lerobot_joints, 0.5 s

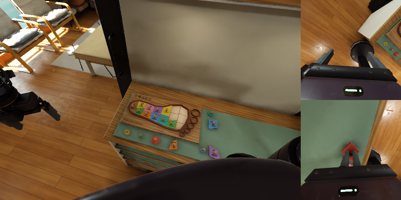R joints 80 135 -120 101 -52 1 -15, 45 -603 44, 0 0 -100, -94 35 0, 11. L joints 136 55 -135 114 -75 20 142, 435 286 256, 0 0 -100, 0 -100 0, 110. Torso joints 796. Base. Camera 122 -23 677, 56 -17 -81, -29 -96 0
{"right_j1.pos": 79.7, "right_j2.pos": 134.7, "right_j3.pos": -119.6, "right_j4.pos": 100.7, "right_j5.pos": -52.4, "right_j6.pos": 0.7, "right_j7.pos": -15.5, "right_grip.pos": 10, "left_j1.pos": 135.9, "left_j2.pos": 54.6, "left_j3.pos": -135.5, "left_j4.pos": 114.3, "left_j5.pos": -74.6, "left_j6.pos": 20.1, "left_j7.pos": 142.2, "left_grip.pos": 100, "t1.pos": 796.0, "forward.pos": 0.0, "left.pos": 0.0, "turn_left.pos": 0.0}

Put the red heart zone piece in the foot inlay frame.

{"right_j1.pos": 78.2, "right_j2.pos": 133.9, "right_j3.pos": -111.4, "right_j4.pos": 116.4, "right_j5.pos": -59.4, "right_j6.pos": -5.5, "right_j7.pos": -6.9, "right_grip.pos": 0, "left_j1.pos": 135.8, "left_j2.pos": 54.6, "left_j3.pos": -135.5, "left_j4.pos": 114.3, "left_j5.pos": -74.5, "left_j6.pos": 20.0, "left_j7.pos": 142.2, "left_grip.pos": 100, "t1.pos": 796.6, "forward.pos": 0.0, "left.pos": -0.1, "turn_left.pos": 0.0}
